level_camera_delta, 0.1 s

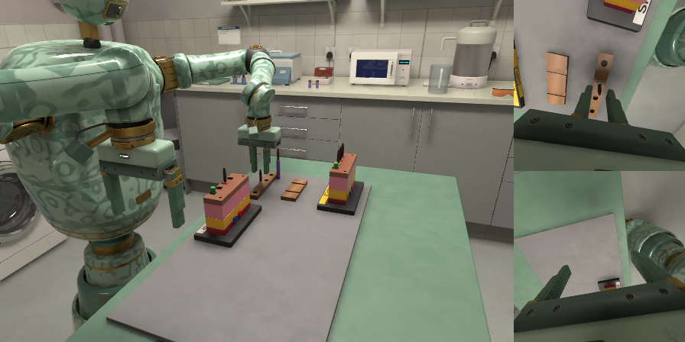R -188 281 505, 0 100 0, -92 0 39, 110. L -3 390 937, 0 100 1, -92 0 39, 26. Base. Camera 468, -1 39 92, 100 3 0

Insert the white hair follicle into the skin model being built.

R500500500500500500501 L499518500500500500500
